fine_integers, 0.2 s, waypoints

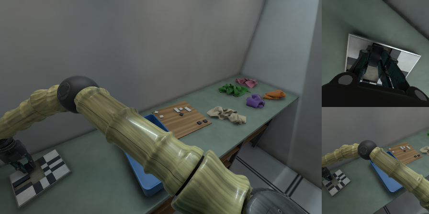R 825 287 49, 0 0 -100, 26 -97 0, 25. Base. Camera 122 -50 706, 66 -46 -60, -57 -82 0
82507,28726,4911,31146,4104,28,2547,0,0,0

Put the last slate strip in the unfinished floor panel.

82526,28726,4684,31142,4305,109,2062,0,2,0
